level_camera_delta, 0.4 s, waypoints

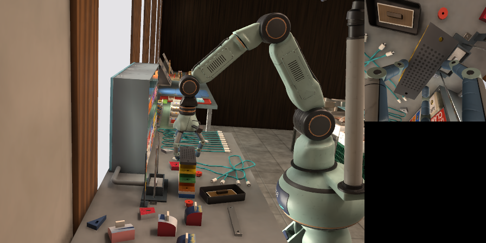R 37 435 1235, 0 100 -1, -100 0 -1, 76, tips 0 -47 147, 39 24 147, -39 24 147. Base. Camera 577, 2 25 97, 100 -7 0

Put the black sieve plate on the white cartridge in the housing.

R500493500500500500482t500506499i494494499m506494499 B500500500
